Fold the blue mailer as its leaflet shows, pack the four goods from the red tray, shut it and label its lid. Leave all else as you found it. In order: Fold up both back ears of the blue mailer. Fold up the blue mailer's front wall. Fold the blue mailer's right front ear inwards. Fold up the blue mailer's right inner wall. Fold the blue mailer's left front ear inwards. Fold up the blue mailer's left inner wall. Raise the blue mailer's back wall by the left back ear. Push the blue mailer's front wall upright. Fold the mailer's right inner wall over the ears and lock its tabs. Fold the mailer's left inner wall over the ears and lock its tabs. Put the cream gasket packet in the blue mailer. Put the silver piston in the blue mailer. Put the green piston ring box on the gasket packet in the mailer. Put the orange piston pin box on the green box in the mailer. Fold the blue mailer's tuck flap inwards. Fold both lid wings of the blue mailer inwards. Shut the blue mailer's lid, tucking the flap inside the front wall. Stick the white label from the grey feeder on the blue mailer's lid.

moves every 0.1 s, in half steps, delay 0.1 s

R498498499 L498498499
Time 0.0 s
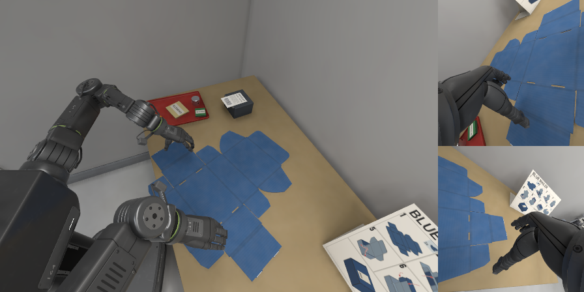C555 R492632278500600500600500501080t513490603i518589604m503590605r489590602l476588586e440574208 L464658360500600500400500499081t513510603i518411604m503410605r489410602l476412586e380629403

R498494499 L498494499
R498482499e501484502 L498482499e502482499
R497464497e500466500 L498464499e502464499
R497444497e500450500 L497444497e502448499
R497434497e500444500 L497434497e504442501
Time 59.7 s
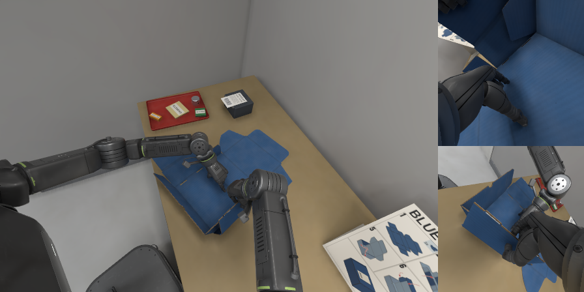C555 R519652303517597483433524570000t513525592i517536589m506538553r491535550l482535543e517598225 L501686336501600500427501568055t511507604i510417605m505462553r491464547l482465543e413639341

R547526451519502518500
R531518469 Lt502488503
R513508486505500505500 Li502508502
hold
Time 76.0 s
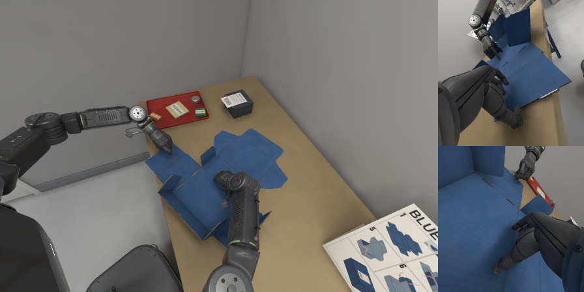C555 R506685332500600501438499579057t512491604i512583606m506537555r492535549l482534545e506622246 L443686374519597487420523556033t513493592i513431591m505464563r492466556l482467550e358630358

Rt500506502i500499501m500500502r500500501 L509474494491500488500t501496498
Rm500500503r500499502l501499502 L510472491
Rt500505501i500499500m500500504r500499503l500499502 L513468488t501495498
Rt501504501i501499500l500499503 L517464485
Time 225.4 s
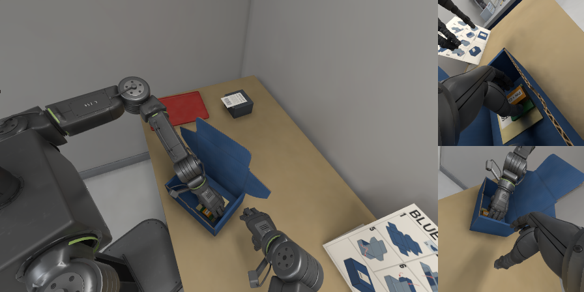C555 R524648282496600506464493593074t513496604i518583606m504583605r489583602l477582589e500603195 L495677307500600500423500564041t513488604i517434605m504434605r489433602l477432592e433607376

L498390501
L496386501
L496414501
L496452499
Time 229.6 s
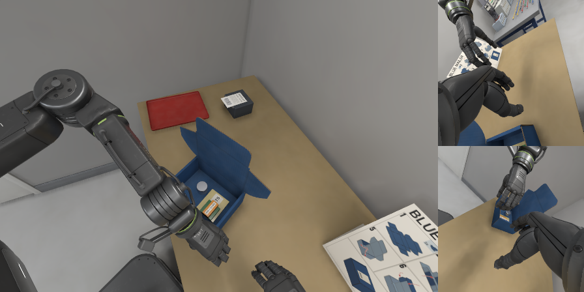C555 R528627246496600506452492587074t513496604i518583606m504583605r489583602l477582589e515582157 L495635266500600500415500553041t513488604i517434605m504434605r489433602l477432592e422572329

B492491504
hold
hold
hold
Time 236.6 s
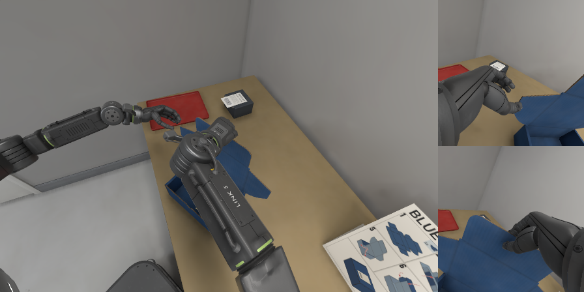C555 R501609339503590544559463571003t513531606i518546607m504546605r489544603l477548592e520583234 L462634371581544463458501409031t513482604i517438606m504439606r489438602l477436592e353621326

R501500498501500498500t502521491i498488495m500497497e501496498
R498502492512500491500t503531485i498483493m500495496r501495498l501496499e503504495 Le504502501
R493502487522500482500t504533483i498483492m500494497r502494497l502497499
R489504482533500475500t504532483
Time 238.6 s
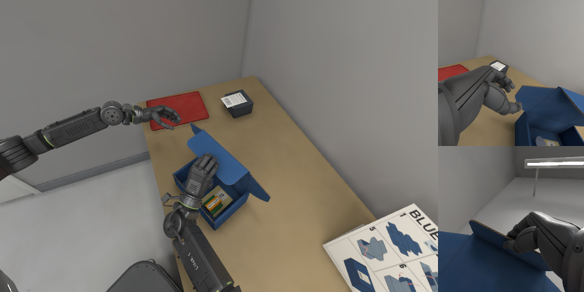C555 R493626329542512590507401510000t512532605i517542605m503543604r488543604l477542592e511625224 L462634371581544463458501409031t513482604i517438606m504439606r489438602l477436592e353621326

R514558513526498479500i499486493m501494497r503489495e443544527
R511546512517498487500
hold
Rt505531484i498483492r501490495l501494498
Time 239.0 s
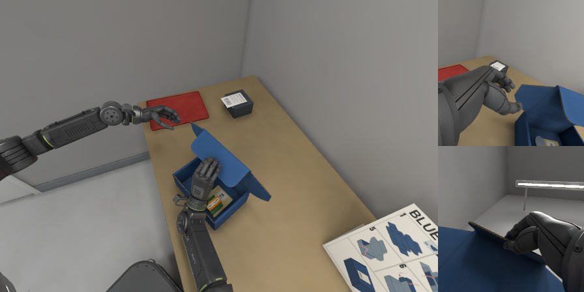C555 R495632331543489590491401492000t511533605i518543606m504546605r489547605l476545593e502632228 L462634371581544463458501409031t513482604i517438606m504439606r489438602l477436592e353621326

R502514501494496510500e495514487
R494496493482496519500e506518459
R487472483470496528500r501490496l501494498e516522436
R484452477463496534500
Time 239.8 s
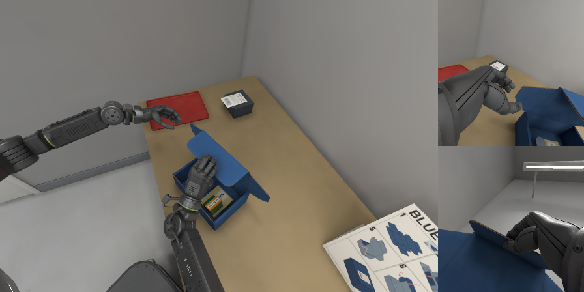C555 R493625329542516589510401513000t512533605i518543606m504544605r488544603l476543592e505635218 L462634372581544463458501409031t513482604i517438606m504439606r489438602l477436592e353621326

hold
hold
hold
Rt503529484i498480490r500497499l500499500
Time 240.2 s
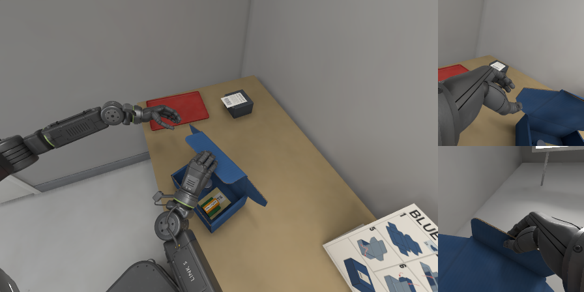C555 R492619328539531587519405525000t513534604i518544606m503544604r490543603l477542592e506634217 L462634371581544463458501409031t513482604i517438606m504439606r489438602l477436592e353621326

hold
Rt501516494i499490496m501497499r500499499 L507500511509506502500
Rt501500500i501500500m500499500r501500500l500499500 L523502531521516503500
Rt500499500i501501500m500501500r500501500l500500499 L540500541526524504500
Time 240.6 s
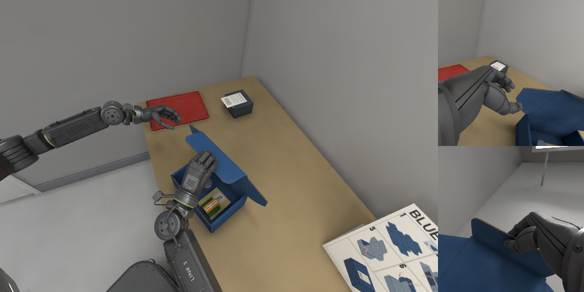C555 R492619328539530587519405525000t512534604i517544606m503544604r489543603l477542593e506634217 L462634372581545463457502410031t513482604i517438606m504439606r489438602l477436592e354621326

Rt500499500i500501500m500502500r500502500l501501499 L554496532521526503500
Rt500499500i500502500m500503500r500502500l500502500 L550492516511520501500
Rt500498500i500503500m500503500r501503500l500503500 L533492502
R491494490t500491500i500511500m500508500r500511500l499511500
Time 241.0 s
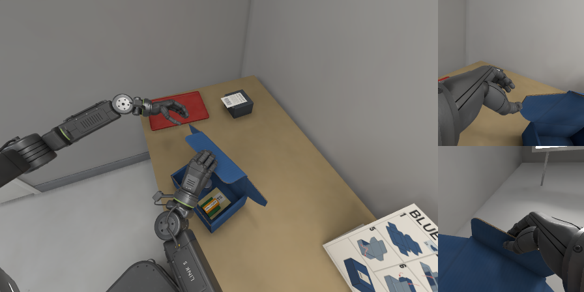C555 R492619328539530587519405525002t513532605i518547606m503546605r489545603l477543592e506634217 L469634378575551457445511417031t513482604i517438606m504439606r489438602l477436592e366622328

R476486479t500487500i499515499m500511500r500515500l499518500 L503498495
R465478468t500487500m500512500r500512499l499516500e500502494
R460474459501500502500i500507499m500509501r500507499l500510500e501502489
R484484438501498510500r500504499l501505499e511500464
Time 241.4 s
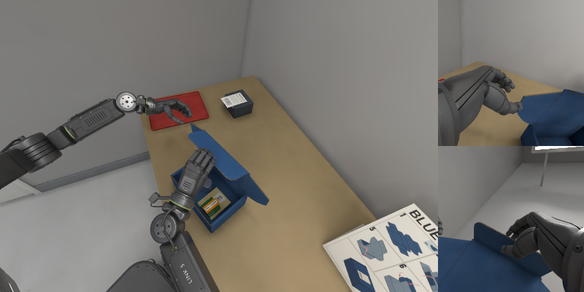C555 R489618325539530587519405525025t513521605i518560606m503557605r490558603l476559592e506634216 L471634378574551456444511418031t513482604i517438606m504439606r489438602l477436592e369621329

R525500405498498523500e528494416
R562516374497498536500m501500500e542482369
R583524357497498544500e548462341
R589526351496498549500e544440327
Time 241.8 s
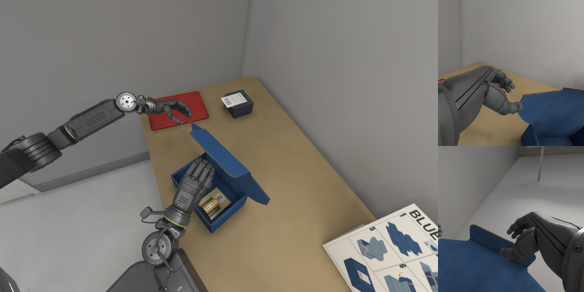C555 R490617312535535587529408526032t512517605i518562605m503562606r490562602l477564591e510634205 L471634378574551456444511418031t513482604i517438606m504439606r489438602l477436592e369622329

R591528350496498549500e539414323
R593528364496498549500e530394335
R595530389495498553500e522384362
R600532431495498559500
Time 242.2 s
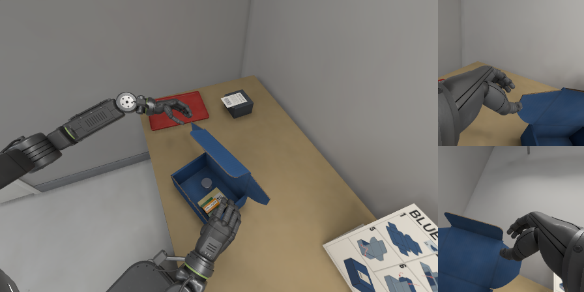C555 R505622288522545586552420529032t512517605i518562605m504561606r490562602l477564591e517622176 L471634377574551456444511418031t513482604i517438606m504439606r489438602l477436592e369621329

R606534477493498568500
R609536513492496574500
R611536531491496577500
R609534536491496577500
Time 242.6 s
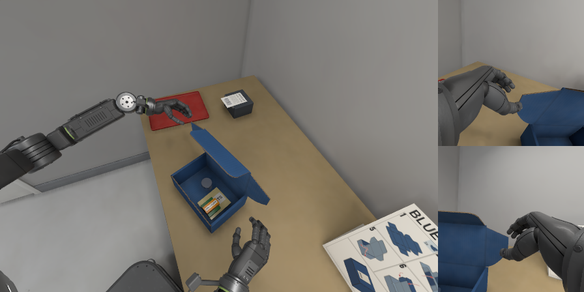C555 R521628281502553585576444533032t512517605i518562605m504561606r490562602l477564591e519608164 L471634377574551457444511418031t513482604i517438606m504439606r489438602l477436592e369621329

R605530537492496574500
R588520543495494559500
R562504554495488536500
R534492553497486513500
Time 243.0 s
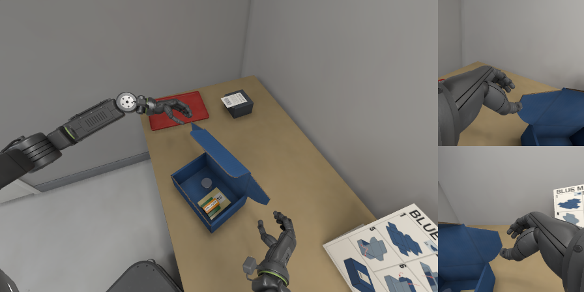C555 R537634288477552582591482537032t512517605i518562605m504561606r490562602l477564591e522605169 L471634377574551457444511418031t513482604i517438606m504439606r489438602l477436592e369621329

R513490536
hold
R499496502
hold
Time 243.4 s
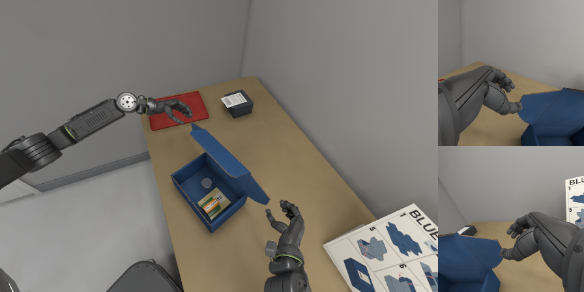C555 R542634295468551580590488543032t512517605i518562605m504561606r490562602l477564591e525603176 L471634378574551457444511418031t513482604i517438606m504439606r489438602l477436592e369621329

hold
hold
hold
L498498499
R496500499 L496498499
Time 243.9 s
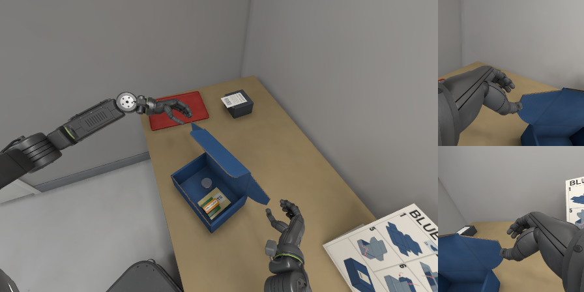C555 R542634295469552580590488543032t512517605i518562605m504561606r490562602l477564591e525603176 L471634377574551456444511418031t513482604i517438606m504439606r489438602l477436592e369621329

hold
hold
hold
R493502512502500506500t500504500i500497500m500497500r500498500l500497500 L508502492496500499500t500497500i500504500m500504500r500503500l500501500
R488506526503500512500t500506500i500495500m500494500r500495500l500495500 L521506484490500501500t500495500i500506500m500506500r500505500l500504500
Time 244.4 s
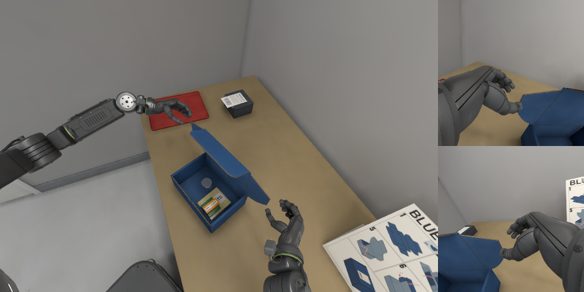C555 R541634295469552580590488543032t512517605i518562605m504561606r490562602l477564591e525603176 L471634378574551457444511418031t513482604i517438606m504439606r489438602l477436592e369621329

R483510538504500515500t500506500l500495500 L532510479485502500500r500505500
R482512542502500516500t500505500i500495500m500494500r500495500l500495500 L536512478484502500500t500496500i500506500m500506500r500505500l500504500
R482512542502498516500t500505500i500495500m500494500r500495500l500495500 L538510478483500498500t500496500i500506500m500506500r500505500l500504500
R483510538502498516500t500504500i500495500m500494500r500495500l500495500e504508540 L534510479483500498500i500506500m500506500r500505500l500505500
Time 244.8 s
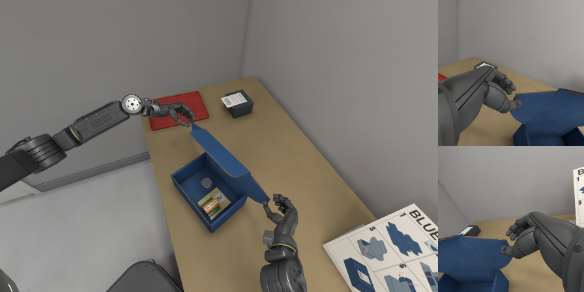C555 R539635301465547581590495543019t513523605i518556605m504555606r490557602l477558591e525606181 L476636375574547452443505418019t513477604i517445606m504446606r489444602l477440592e372622328

R486506526t500505500i500495500m500494500r500495500l500496500e504506530 L523506484t500496500i500506499m500506499r500505500l500505500
R491502513502500506500t500505500i500495500m500494500r500495500l500496500e503502518 L512502489t500496500i500506499m500506499r500505500l500506500e511496503
Rt500505500i500495500m500494500r500495500l500496500e500502508 Lt499496500i500506500m500506500r500505500l500506500
Rt500506500i500494500m500494500r500495500l500496500 Lt499496500m500505500r500505500l500506500
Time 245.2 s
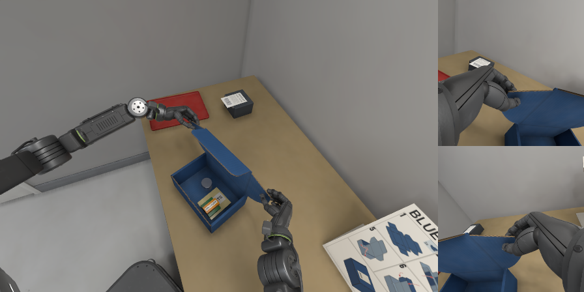C555 R537637305461544581590500544008t513529605i518550606m504547606r490551602l477553591e526607186 L480637372574544449443500418007t513473604i517453605m504453605r489450602l477447592e376623328

Rt500506500i500494500r500495500l500496500 Lt500495500i500504500m500504500r500505500l500506500
Rt500501500i500494500m500499499r500495500l500496500 Lt500495500i500504500r500506500l500506500
Rt501508497i499497499m500497498r500499500l500493500 Lt501494498i500503499m500502499r500508500l500508500
R498502499500502500500t502520491i499492495m500493496r500497499l500492500 L498500499500498500500t502483493i499508496m500505497r501504499l500507500
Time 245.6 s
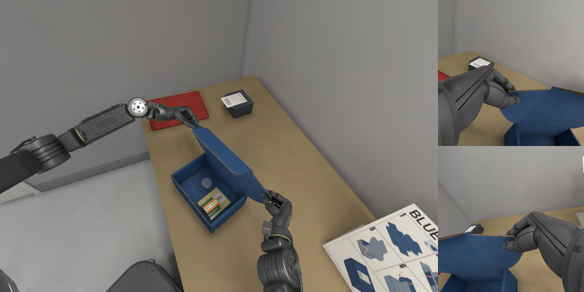C555 R537637305461544581590500544001t512530606i518544606m504545606r489546603l477548592e526607186 L480637372574544449443500418001t512470605i517457606m504456606r489455603l477454592e375622328

R493508498500514500500t504530484i498487492m500491495r501496498 L495508497500484500500t504473486i499513493m500508495r501506497
R490512494500530500500t504531484i499486492m500490495r501495498l500497500 L492514492501470502500t504470484i499514493r502507497
R483512490500542500500m501489494l500498500 L486514485499458502500i499515493m501509496r501506497
R480512487500548500500t503528485e472562505 L482512478498456501500t502472486
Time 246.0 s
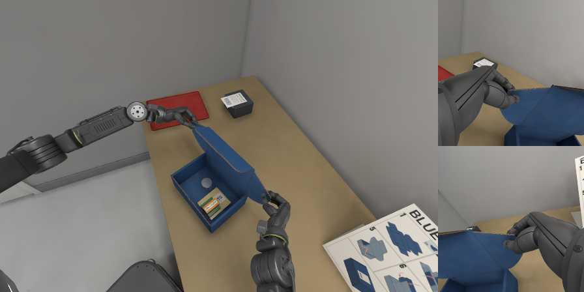C555 R536637305468544584593500536000t513534604i517544605m502544606r490546602l477541592e524610186 L480637372579544457452500412000t514468604i517458605m503457605r489456603l476460592e373622328

R476512488500548500500 L483512473498456499500r501507496
R474510488501548502500l501499499 L484510471499456498500i498514493m499509495
R470510489501546502500 L486510469498454501500
R464510489501546502500t502528485m501488494r500493497 L487508466498452501500t503472485r502507497
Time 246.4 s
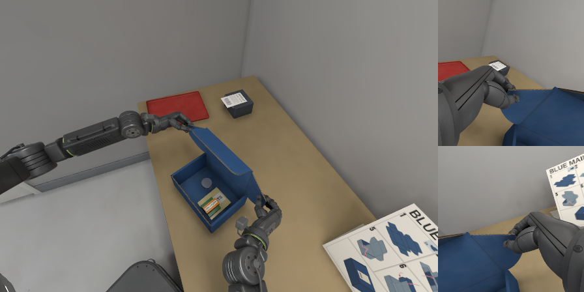C555 R533637303491544589599499510000t513534604i516543605m503545606r490548603l477539591e520619187 L477637368587544477474501403000t514468604i518459605m504457606r488455603l476460592e366626325

R461508492501548502500 L489508464498452501500
R455506495499546502500 L489506459498452501500
R452504500499534502500e451562552 L492504454498464501500
R451502502499520502500m503487493r502492496l500501500e450558540 L496500452498478501500
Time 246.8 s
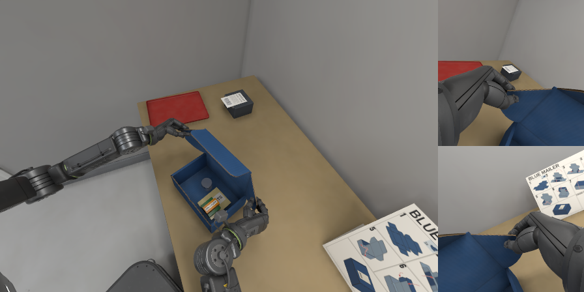C555 R527637301514544589599499485000t512534604i516543605m501545606r489548603l478539591e515628193 L474637363590544500499500400000t513468604i517459605m501457606r489454604l476460592e368640313

R462502504501510502500 L501500463
hold
Rm498489494r500496498 L501500489i499515492r501504498
hold
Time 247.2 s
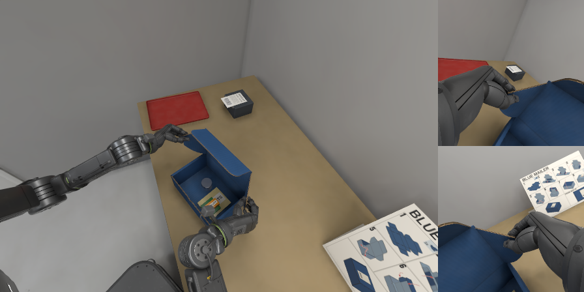C555 R522637302520544588598499478000t513534604i516543605m507544606r490545601l478540591e509635197 L474637358590544505506500400000t513468604i517458605m501458605r489457603l476460592e370645307

hold
hold
R494500502t502524488i501489495m502490495r501497499l500501501e493506504 L500498494t503476488i499513494m502507496r500502499
R492498502t501522490i501490496r501498499e488510503 L501496489500498500500t502478490i499512495m502506497
R490496503500498500500t500520492m501491496e483514506 L503496487t502480491i499511495
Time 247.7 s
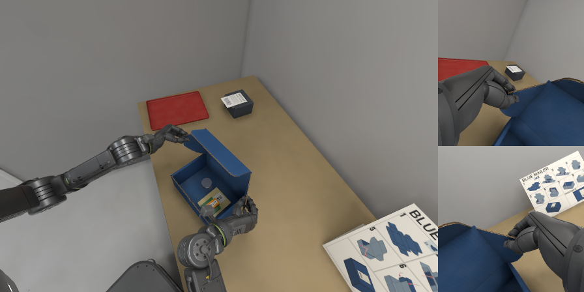C555 R522637302520544588598499478000t512534604i516544605m503544606r489545601l478540591e508636198 L474637358590544505506500400000t513468604i517458605m501458605r490457603l476460592e370645307

R486496504t500518492i500491496r500498499e481518507 L502496483t502482492m502505497r500501499
R475498507499498498500t499517492i500491496l500499500e471526514 L503498470502500499500t502483493r500501500
R460500512497498497500t500517493i500492497r500499500e462532522 L505502457504500501500i502511495m501505498
R451504517497498495500t499516493m501492496e445542529 L509504448507500502500t502484494i502510496m501504499r500502499
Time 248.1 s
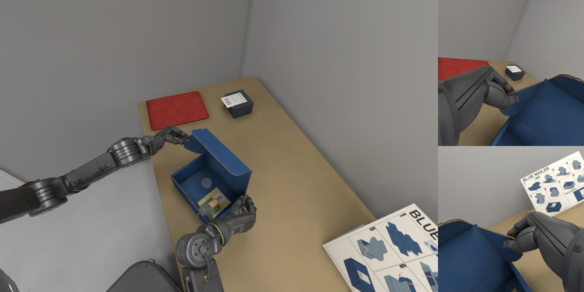C555 R520637302520544588598499479000t512534604i517544605m503544606r490544601l478541592e505639198 L474637355590544507507500400000t513468604i514458605m503458605r489457602l476460592e370646305

R447508518496500491500i500493497m501493496e434546532 L513508445509500504500m501503499r501503499
R448514514493500487500i500493497e430546526 L509514446512500505500i501510496
R450522507492500484500t498515494e432540516 L501520450516498506500t499484494r500501500
R454528498489502482500t497514494e437536504 L492528454519498508500t498485494
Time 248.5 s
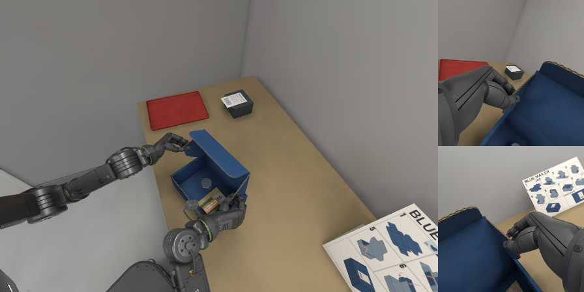C555 R513638304522545586597494478001t514534604i518548606m502545606r490544601l477540592e496645203 L475638348589545510508506401001t515469604i516454606m503456606r490460601l476460592e371649300

R458536490486502479500e442532492 L486534460523496509500
R461542485486504477500t496513495e441530488 L482540463525496510500t496485494
R465546484486504477500e438528485 L481546468526496512500e475514461
R469550483486508477500e434526486 L482550472526494512500m500502499r500501500e479514460
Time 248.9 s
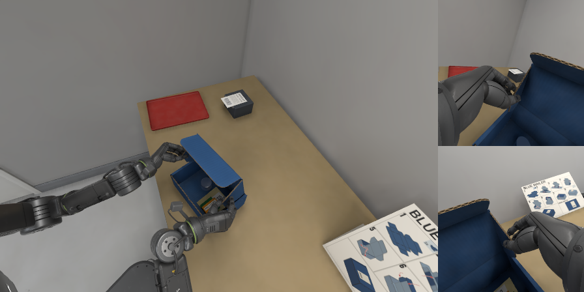C555 R507643302531548582595481475001t514534604i519551607m502545606r490544601l477540592e486651203 L472642342586548520512519402002t516469604i520450607m504457605r490460601l476460592e369652293

R473552484486510477500e432524487 L485552475524492512500e483514457
R478552485486510479500e435522488 L486550479523490510500t497487495m500502499e489514457
R482548488487508481500e437518489 L489546482521492511500
R487544489487508483500t495513495m501495498e442514490 L490544486521492509500
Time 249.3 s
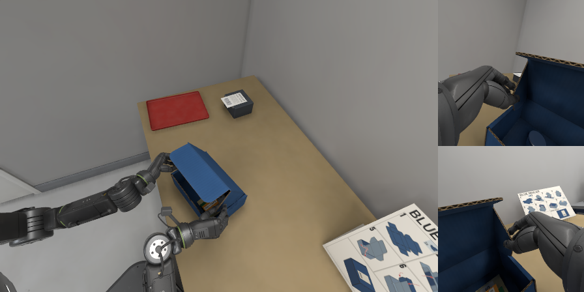C555 R503650299543549576590466471000t514534604i519551607m502543605r490544601l477540592e475655200 L468650339581549532516533407001t515469604i520450607m504460604r490461601l476460592e366655286

R491540490489508482500e446510491 L491538490519494510500
R496528491e463506493 L494528493
R498518494494502493500e480504495 L498516494507498504500
Ri498486495m501498498
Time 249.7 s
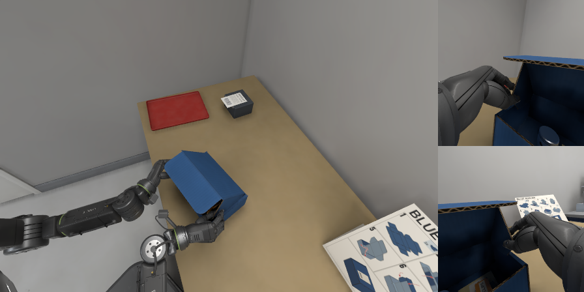C555 R502656297552548571584456469000t514534604i519551607m503541605r490544601l477540592e466657199 L466656338577549541519543412000t515469604i520451607m504461603r490461601l476460592e365656281

R499504498
hold
Rt494513494i499484494m500498499
Rt497507498i500492498m500499500
Rt500499500i501500500m500499500
Ri500501500m500501500r500501500l500501500
Rt500498500i499502500m500502500r500502500l500502500
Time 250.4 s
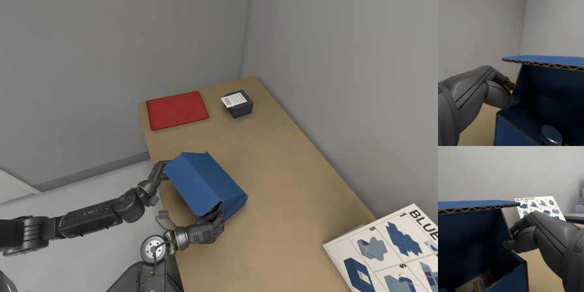C555 R502657297552548570584455469001t515533605i519552607m504542605r490544601l477540592e465657199 L466657338577548542520545413000t515469604i520451607m504461603r490461601l476460592e365656280

R498500501500498500500t499498500m500503500r500503500l500503500
Rt499497500i500502500m500503500r500504500l500504500 Lt498487495i496516493r500501500
R499500498t499492500i500506499m500510500r500508500l500512501
R499500498t499491500i500508498m500511500r500508501l499516500 Li497518493
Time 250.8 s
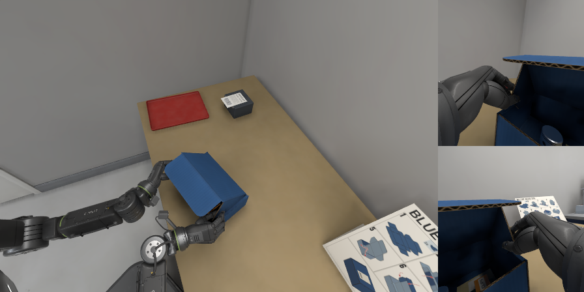C555 R502657297552549570584455470007t514530605i518555607m503545605r490547601l477544592e465657199 L467657338577548542519545413000t515469604i517453606m504461603r490462601l476460592e365656280

Ri500506498m500510501r500508501l500513500 Li500517493m500501499
Ri500501499r500505501 Lr500501500
Ri500496500 Lt498487495
Ri500494500m500501500 Lt495486495i497513494
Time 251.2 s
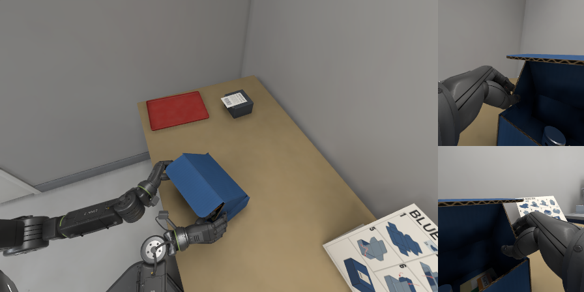C555 R502657297552549570584455470024t513522605i518562605m503556606r490556602l477558592e465657199 L466657338577549542519545413000t518469604i520455606m504462603r490462601l476460592e365656280

Ri500493500
Ri500493500
R495500497 Lt495487495i499514494m500499501r500501500
R490500492i500494499e483502492
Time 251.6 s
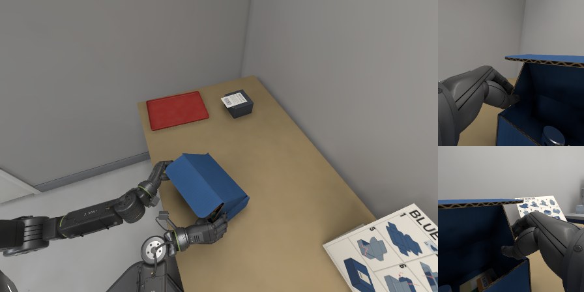C555 R502657297552549571584455470023t513522605i518558606m503556606r490556602l477558592e466657199 L467657337577549542519545413000t515468604i516455606m504462603r490463601l476460592e365656280

R481500484e473504484 Li502515494m500501500
R477500477e465504478
R473498468499498498500e461504469
R469492461497496497500e454502458
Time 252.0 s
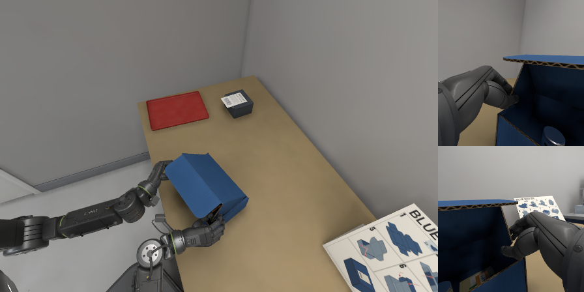C555 R499657295552549571584455470021t513522605i518555605m503556606r490556602l477558592e462658197 L467657338577549542519545413000t514468604i514456606m504461603r490464601l476460592e365656280

R473490461e457502462 Lt496488495
R481492474i499499499
Ri500501500
Ri500503501 Lt495488495
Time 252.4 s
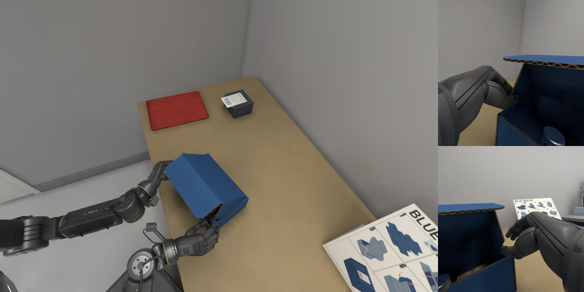C555 R495656289551549571584453472020t513522605i517553605m503556606r490556602l477558592e455658190 L467657338577549542519545413000t514468604i514456605m504461603r490464601l476460592e365656281

Ri500503501
hold
R504496491500498500500t500498500i500503500m500502500r500502500l500502500
R523478455499490502500t500493500i500508500m500508500r500508500l500508500
R543456421494478502500t500487500i500513500m500513500r500512500l500511500
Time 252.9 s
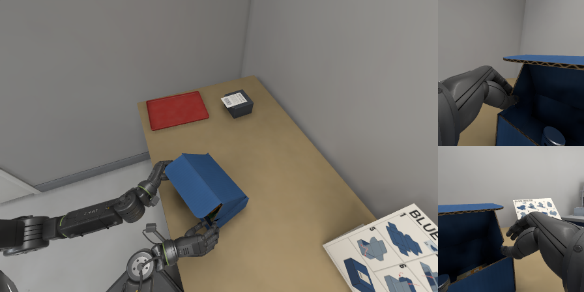C555 R496656289550549571584453473024t513521605i517557606m503557606r490557602l477559592e455658190 L467657338577549542519545413000t514469604i514456605m504461603r490464601l476460592e365656281

R548442423482466494500t500484500i500517500m500514500r500512500l500514500
R544438454469458483500t500482500i500518500m500516500r500517500l500514498e605464419
R534442489460456475500t500484500i500514500m500516500r500515500l500512497e618462455
R531446508455454470500i500509499r500513499l500509496 Lt494487495
